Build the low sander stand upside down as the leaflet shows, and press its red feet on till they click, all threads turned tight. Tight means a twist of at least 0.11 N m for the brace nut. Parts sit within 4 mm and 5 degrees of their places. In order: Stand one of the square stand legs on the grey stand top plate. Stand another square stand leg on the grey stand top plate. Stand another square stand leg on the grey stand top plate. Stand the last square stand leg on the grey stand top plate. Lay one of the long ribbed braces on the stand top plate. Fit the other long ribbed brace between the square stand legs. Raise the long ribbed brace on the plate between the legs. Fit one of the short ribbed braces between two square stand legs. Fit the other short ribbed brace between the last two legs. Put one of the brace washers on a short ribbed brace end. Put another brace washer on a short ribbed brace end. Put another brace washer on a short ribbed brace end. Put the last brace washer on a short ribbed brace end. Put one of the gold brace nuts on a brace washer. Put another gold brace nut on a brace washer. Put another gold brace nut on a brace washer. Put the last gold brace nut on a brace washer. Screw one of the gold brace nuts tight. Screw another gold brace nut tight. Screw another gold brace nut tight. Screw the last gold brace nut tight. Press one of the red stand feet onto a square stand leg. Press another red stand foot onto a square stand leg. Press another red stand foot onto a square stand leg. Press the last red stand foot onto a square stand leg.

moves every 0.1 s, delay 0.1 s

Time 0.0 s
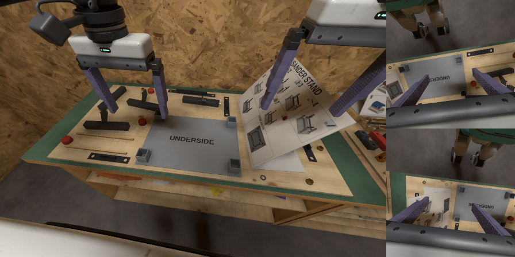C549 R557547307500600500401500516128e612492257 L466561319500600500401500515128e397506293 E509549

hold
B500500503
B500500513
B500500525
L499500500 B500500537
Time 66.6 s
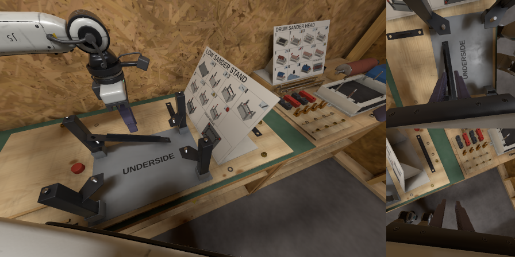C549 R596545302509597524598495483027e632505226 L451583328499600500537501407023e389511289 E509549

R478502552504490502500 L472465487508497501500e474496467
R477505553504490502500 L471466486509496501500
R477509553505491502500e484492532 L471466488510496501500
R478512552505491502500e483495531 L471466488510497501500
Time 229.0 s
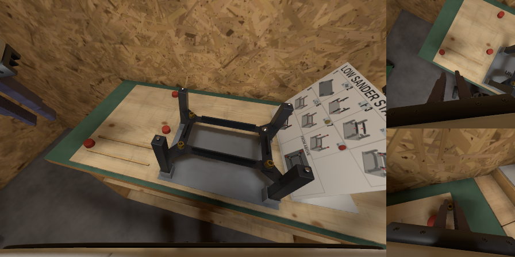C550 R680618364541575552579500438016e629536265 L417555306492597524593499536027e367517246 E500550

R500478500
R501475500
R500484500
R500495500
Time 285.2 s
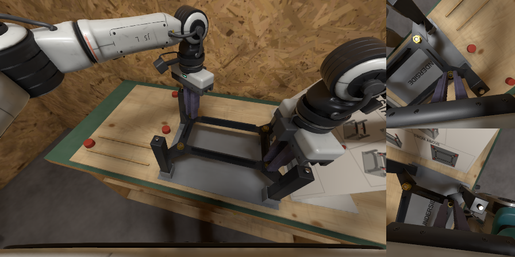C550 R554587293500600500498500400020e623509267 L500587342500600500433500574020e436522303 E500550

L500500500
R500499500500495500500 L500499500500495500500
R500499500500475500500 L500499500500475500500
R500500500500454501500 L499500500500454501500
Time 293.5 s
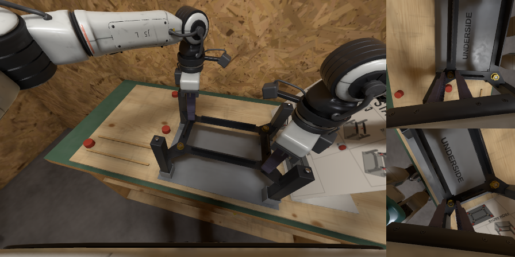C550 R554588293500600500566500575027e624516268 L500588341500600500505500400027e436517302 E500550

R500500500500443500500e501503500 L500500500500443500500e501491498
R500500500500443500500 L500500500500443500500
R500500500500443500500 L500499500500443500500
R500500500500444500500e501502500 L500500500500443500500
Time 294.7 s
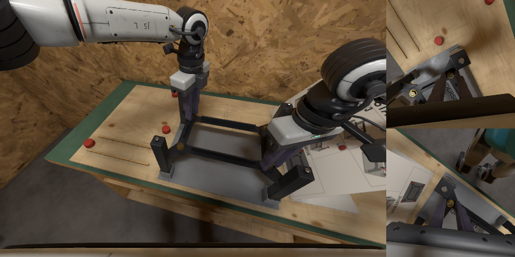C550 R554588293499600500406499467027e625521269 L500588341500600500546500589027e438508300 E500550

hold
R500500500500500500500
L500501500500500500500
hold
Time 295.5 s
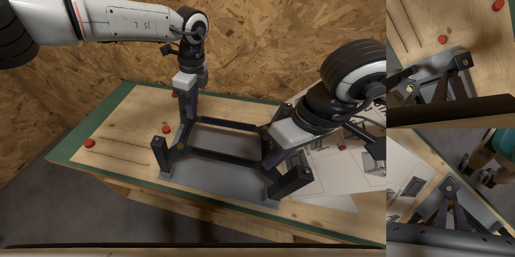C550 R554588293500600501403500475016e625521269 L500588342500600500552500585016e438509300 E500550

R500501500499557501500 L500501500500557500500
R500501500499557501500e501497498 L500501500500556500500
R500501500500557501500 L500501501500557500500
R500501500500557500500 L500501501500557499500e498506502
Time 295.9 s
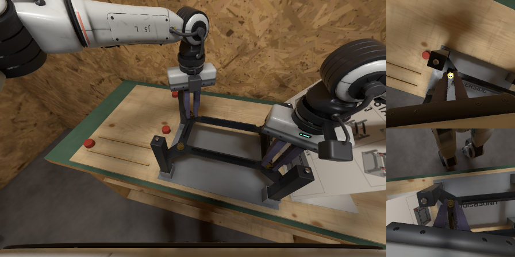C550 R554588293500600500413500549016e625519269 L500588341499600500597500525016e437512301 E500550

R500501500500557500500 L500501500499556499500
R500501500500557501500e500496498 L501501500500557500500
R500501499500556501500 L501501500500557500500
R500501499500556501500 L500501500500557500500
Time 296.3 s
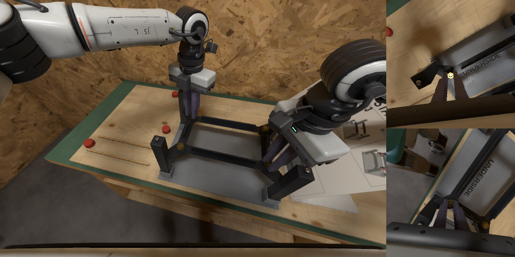C550 R554588293500600501492499600016e625517269 L500588342499600500575501434016e437515302 E500550

R500501500499557500500e499495500 L500501500499557499500
R500501500499557500500 L500501500499557499500
R500501499500557500500 L500501500500557500500
R500501499500557501500 L501501500500556500500
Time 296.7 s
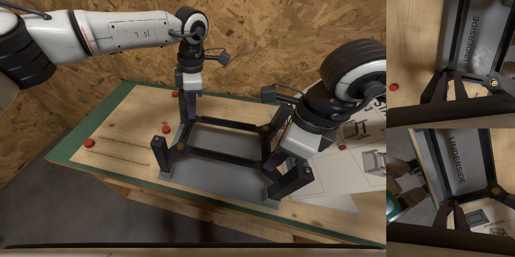C550 R554588293500600500563500578016e624515268 L500588342500600500508500400016e436518303 E500550

R500501499500557501500e500495498 L501501500500556500500
R500501500499557501500 L500501500500557500500
R500501500499557500500 L500501500500557500500
R500501500499557500500e500495499 L500501500500557500500
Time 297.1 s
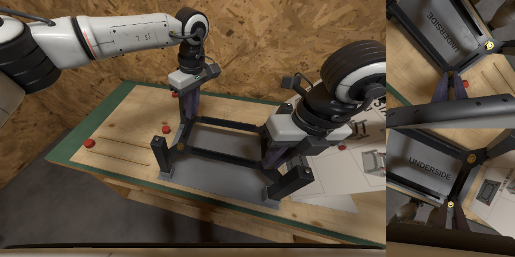C550 R554588293500600500600500491016e624514268 L500588342500600500422500437016e436520303 E500550

R500501499500557500500 L500501499500557500500e499501500
R500501499500557500500 L500501499500557500500
R500501500500556500500 L500501499499557500500
R500501500500557501500 L500501500499557500500
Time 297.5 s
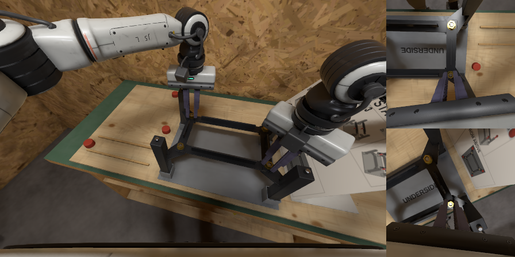C550 R554588293500600501557500418016e624512268 L500588342500600501402500520016e436521303 E500550

R500501500500544501500e500496498 L500501500500544500500
R500501500499521500500 L500501500500520500500
R500501500499505500500
hold
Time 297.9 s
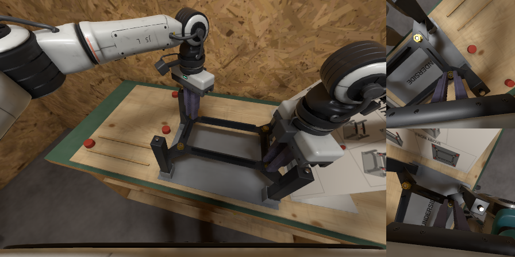C550 R554588293500600500498500400016e624511267 L500588342500600500431500573016e436522303 E500550

L500501499500500500500
hold
hold
L500500500
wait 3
R500501499500500500511 L500500500500500500511
hold
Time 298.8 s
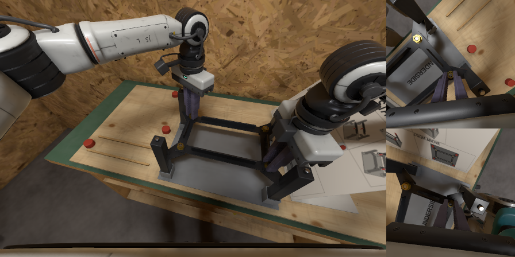C550 R554588293500600500498500400016e624511267 L500588342500600500432500573016e436522303 E500550

hold
R500501500
hold
hold
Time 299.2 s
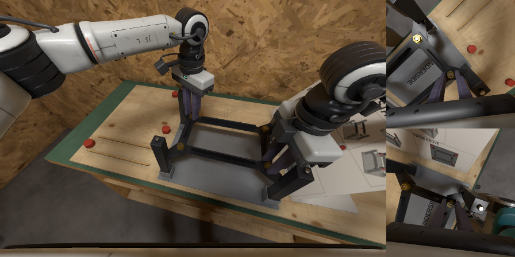C550 R554588293500600500498500400027e624511267 L500588342500600500432500573027e436522303 E500550

R500499500500490500500 L500500500500491500500
R500499500500468500500 L500500500500469500500
R501500500500451500500 L500501500500450499500
R501500500500444500500e501503500 L500501500500444499500
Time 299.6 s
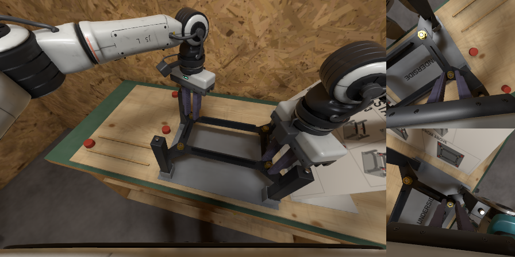C550 R554588293500600500511500401027e624512267 L500588342500600500423500564027e436522303 E500550

R500500500500443500500 L499500500499443500500
R499500500500443500500 L499500500499443500500
R500500501500443500500 L500500500500443500500
R500500501500443500500e501502500 L500499500500444500500
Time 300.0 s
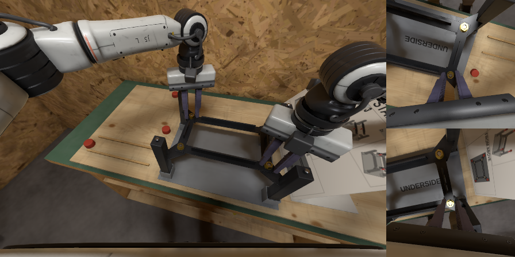C550 R554588293500600500588500452027e624514268 L500589342500600500404500474027e435521303 E500550

R500500500500444500500 L500499500500444500500
R500500500500444500500 L500500500499443500500
R501500500500443500500e501503500 L500501500499443500500e502493499
R500500500500443500500 L500501500500443500500
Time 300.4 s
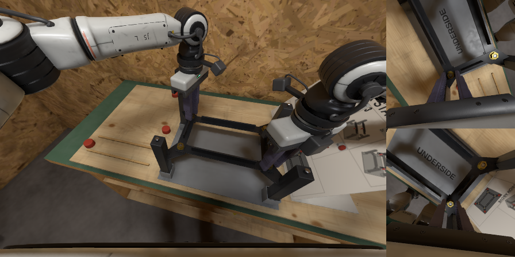C550 R554588293500600500593500536027e624515268 L500588342500600500458500409027e436520303 E500550

R500500499500443500500 L500500500500443500500
R500500499500443500500e501504500 L500500500500443500500
R500500500500443500500 L500500500500444501500
R500500501500444500500 L501499499500444500500
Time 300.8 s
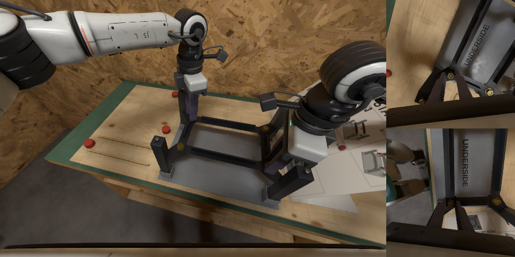C550 R554588293500600500532500595027e625517268 L500588342500600500543500410027e436517302 E500550

R500500500500444500500e500502500 L500500500500443500500
R500501500500443500500 L499500500500443500500
R500500500500443500500 L500500500500443500500
R500500500500443500500e499502501 L500500500500443500500
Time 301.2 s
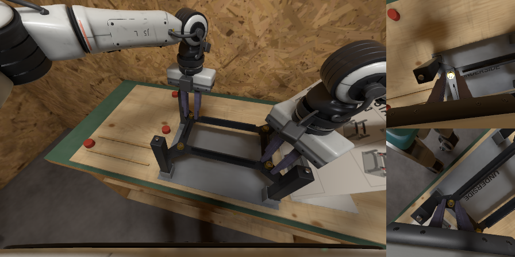C550 R554588293500600500448500586027e625518269 L500588341500600500597500475027e436515302 E500550

R500500500500443500500 L501500500500443500500
R500500500500444500500 L500500500499444500500e504491498
R500500500500444499500 L500500501499444500500
R500500500500443499500e499501502 L500500500500443500500
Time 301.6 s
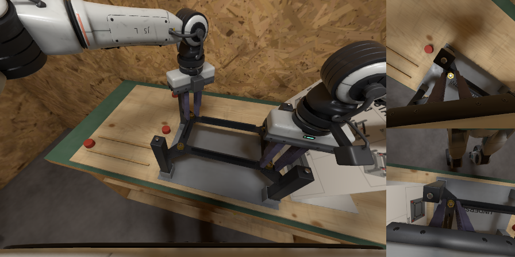C550 R554588293500600500401500516027e625520269 L500588341500600500582500558027e437512301 E500550

R500500500500452500485 L499500500500452501485
R500500500500475500500 L500500500500475500500
R500500500500493500500 L501500500500493500500
hold
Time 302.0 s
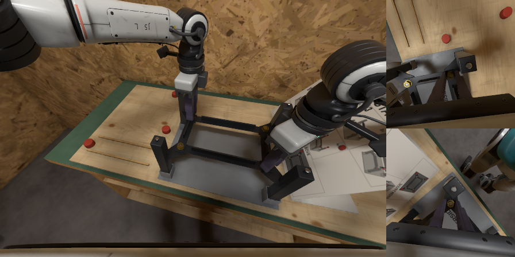C550 R554588293500600500412500452027e625521269 L500588342500600500529500596017e438509301 E500550

R500500500
L500500500500500500494
hold
hold
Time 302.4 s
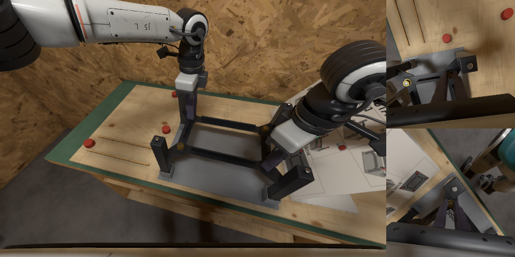C550 R554588293500600500413500451016e625521269 L500588342500600500529500596016e438509300 E500550

R500500500500509500500 L500500500500509500500
R500501500500530500494 L500500500500532500500
R500501500500546500500e499496500 L500500500500550500500
R500501500500552500500 L500500500500555500500
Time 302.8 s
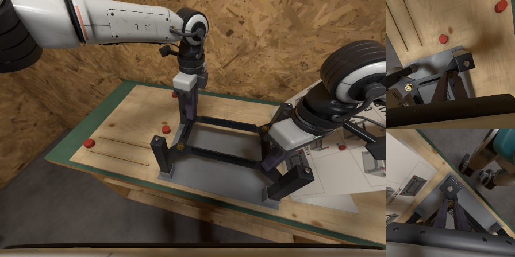C550 R554588293500600500404500471016e625521269 L500588342500600500549500587016e438510301 E500550

R500501500500554500500 L500501500500556499500
R500501500499554501500e500498499 L500501500500556499500
R500501500499554501500 L500501500500556499500
R500501499500554500500 L500501500500556500500
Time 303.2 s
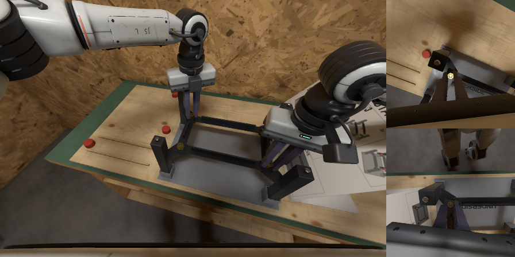C550 R554588293500600500409500540016e625519269 L500588342500600500595500530016e437513302 E500550

R500501499500554500500e500497499 L500501500500556500500
R501501499500553500500 L500501500500557499500
R501501500500553500500e500497499 L500501500500557499500
R500501500500554500500 L500501500500556500500
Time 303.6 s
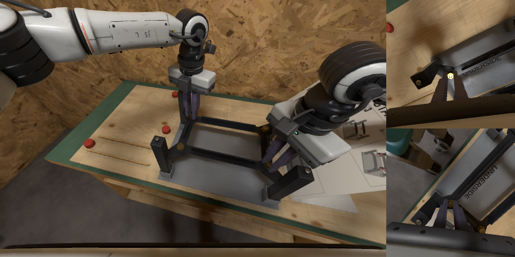C550 R554588293500600500478500597016e625518269 L500589342500600500579500438016e436516302 E500550

R500501500500554500500e500495499 L500500500500556500500
R500501499500554501500 L500500500499556500500
R500501499500554501500 L500501500499556499500
R500501499499554500500e500496499 L500501500500556499500e498502501
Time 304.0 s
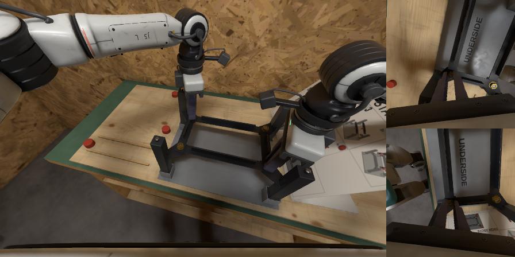C550 R554588293500600500557500582016e625516268 L500588342500600500504500400016e436519303 E500550

R500501499499554500500 L500501500500557500500
R500501499500553500500 L500501500500557500500
R500501499500553500500e499496500 L500501500500556500500
R500501499499554500500 L500501499501556500500
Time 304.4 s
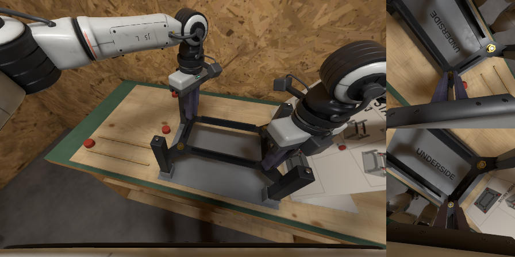C550 R554588293500600500597500524016e624515268 L500588342500600499434500425016e436520303 E500550

R500501499500550500500 L500501499501552499500
R500501499500539500500e499496499 L500501499500541500500
R500501499500531500500 L500501499499532500500
R500501500499528500500 L500501499499529500500
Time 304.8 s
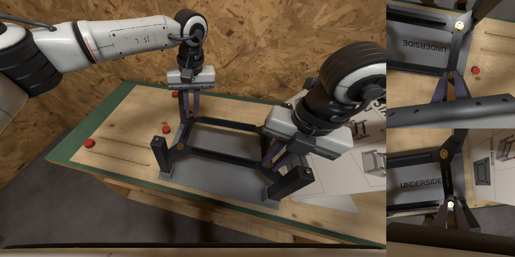C550 R554588293500600500587500450016e624513268 L500589342500600501400500494016e435522303 E500550

R500501500499527500500 L500501499500528500500
R500501500500528500500 L500501500500528500500
R500501500500524500500 L500501500500524500500
R500501500500513500500 L501501500500513500500
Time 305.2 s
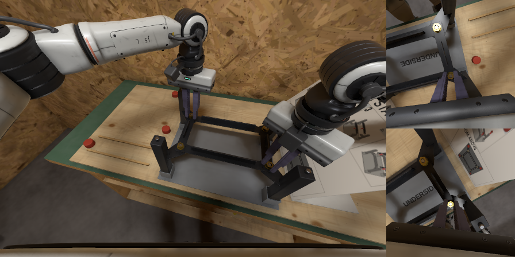C550 R554588293500600500554500416018e624513268 L500588342500600500409500541018e436523303 E500550

R500501500500505500500
hold
hold
R500501500500500500510 L501500500500501500510
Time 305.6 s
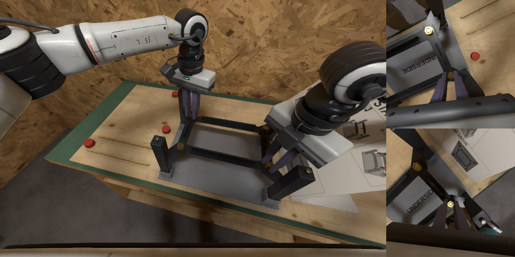C550 R554588293500600500544500410018e624513268 L500588342500600500414500551018e436523303 E500550

R500501500500500500509 L501500500500501500509
hold
hold
hold
hold
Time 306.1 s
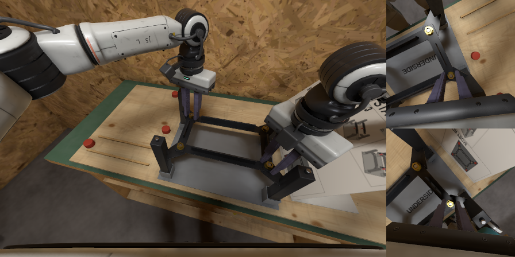C550 R554589293500600500544500410027e624513268 L500588341500600500414500551027e436523303 E500550

R500496501 L499497500
R500489501 L500489500
R501476501500499500500e500489495 L496477501500493500529
R503459501501497500500e501484490 L486463504500475500500
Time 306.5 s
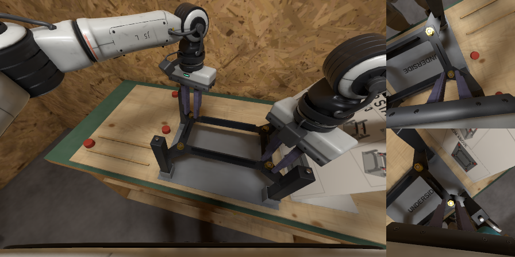C550 R554585293500600500544500410027e624512267 L500585341500600500413500550027e436522303 E500550

R506447502502494499500e502482487 L477453508500460500500
R510444503502492499500e501484487 L472452509500455500500
R514445505503490498500e501487488 L471458509500454500500
R519447508503488498500e501489488 L471469509500452500500
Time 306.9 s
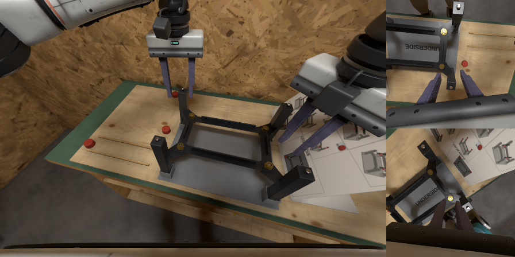C550 R557562294501600504553503415027e625505262 L490565345500600500400500493056e431512301 E500550

R524449510504487497500 L471484509499452500500
R530453512505484497500 L473505509499452500500
R536463514505481496500 L476526508500456500500e480507498
R544480517506477494500 L482543506500465500500e480514499
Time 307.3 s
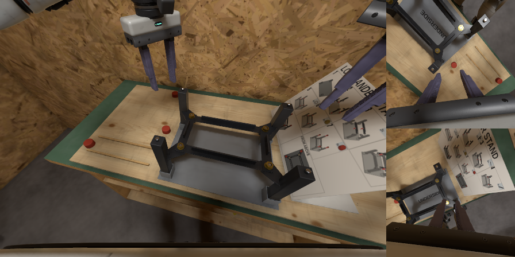C550 R567542298502599510568506427027e626502256 L479560348501600500425500434056e425508299 E500550

R544502518507476493500 L488553504500473500500
R533529514506481493500 L492557503500480500500
R520544508504486495500 L495557501500486500500
R509541504502492497500 L497557501500489500500
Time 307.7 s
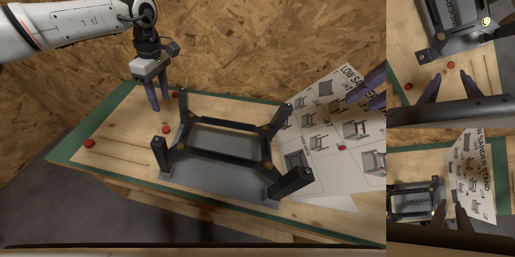C550 R585546305506598521590504456027e632511249 L472586350501600500463500407056e417517299 E500550

R503529501501496498500 L499553501500492500500
R500514500 L499543500500494500500
R500503500 L499530500
L500514500501499500500
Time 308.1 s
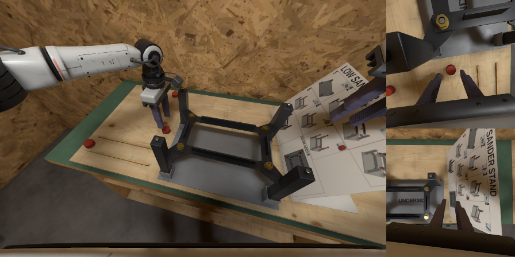C550 R587556306507597522592502461027e635518245 L471606350500600499474499404056e417528300 E500550

hold
hold
hold
hold
L500509500500499500500
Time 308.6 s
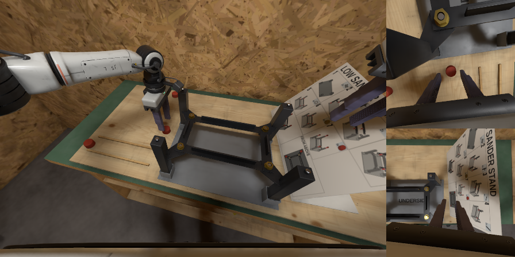C550 R587556306507597523592502461027e635518246 L471609351500600500475500403056e417529300 E500550

L499518500
L499522499
L500520499
L500515500
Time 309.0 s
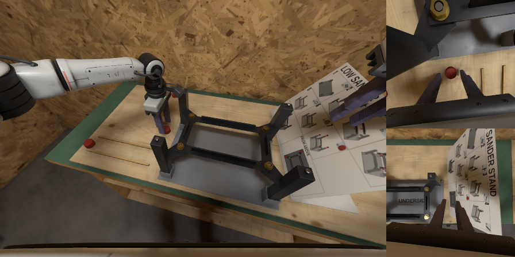C550 R587556306507597523592502461027e635518246 L471616350500600500476500403056e417533300 E500550

L500510500
hold
L500501500
L500500500499500500460
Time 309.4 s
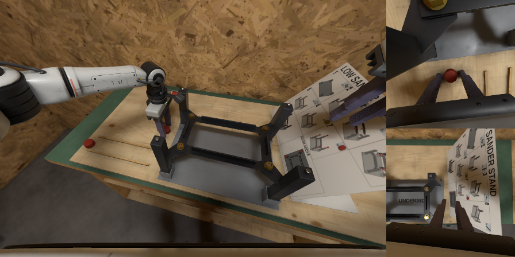C550 R587556306507597523592502461027e635518246 L471620350500600500476500403056e418535301 E500550

L500500500499500500460
L500500500500500500460
L500500500500500500460
L500500500500500500490
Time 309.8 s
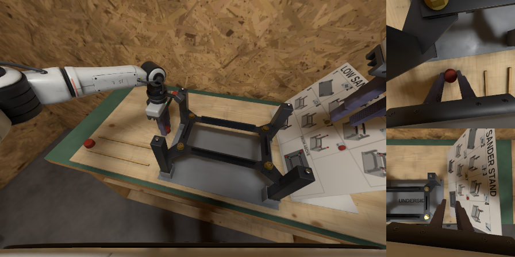C550 R587556306507597523592502461027e635518246 L471620350500600499476500403035e418535301 E500550

L500500500500500500490
L500499500500500500490
L500493500500500500490
L500485500
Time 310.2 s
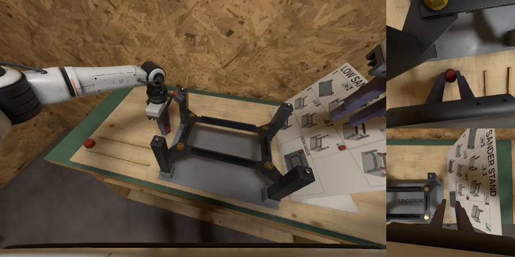C550 R587556306507597523592502461027e635518246 L471620350500600499475499403032e418535301 E500550

L500476500e498485499
L500471500e498483499
L500480500e499488499
hold
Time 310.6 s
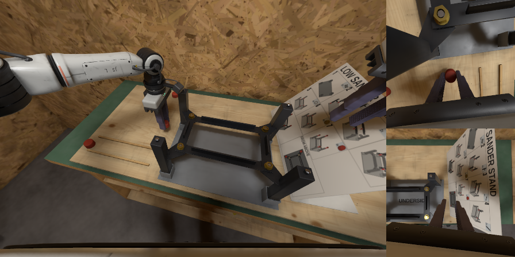C550 R587556306507597523592502461027e635518246 L471610350500600500476500403032e417530300 E500550

hold
hold
L501485500
L503469501
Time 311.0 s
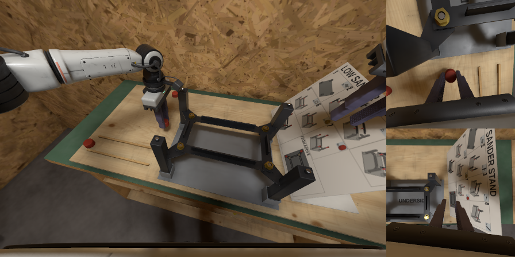C550 R587555306507597523592502461027e635518246 L471608350500600499476499403032e417528300 E500550

L505456502
L507450502
L510447503
L512448504
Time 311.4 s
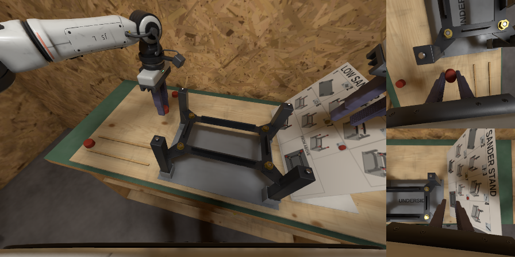C550 R587555306507597523592502461027e635518246 L474588351500600500476500403032e418520300 E500550

L514448505
L516449505
L521454507
L525463508
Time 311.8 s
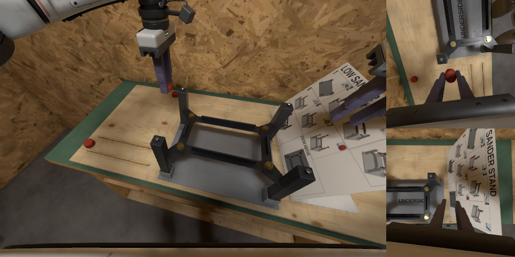C550 R587555306507597523592502461027e635518246 L481565353500600499476499403032e428510300 E500550

L519490506
L510515504
L503517503
L500506501
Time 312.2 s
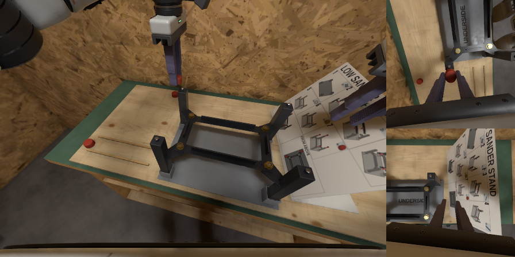C550 R587555306507597523592502461027e635518246 L488563356500600499476499403032e439508300 E500550

hold
L500500500501500500500
hold
hold
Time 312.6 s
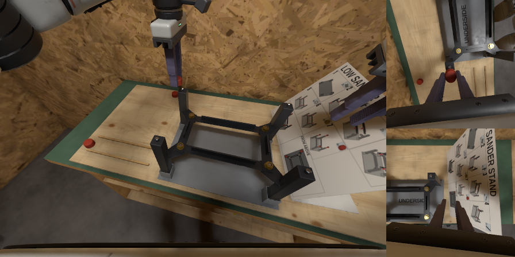C550 R587555306507597523592502461027e635518246 L488563356500600500476500403032e439509300 E500550

L505503498
L509506497
L511506497
L510505498
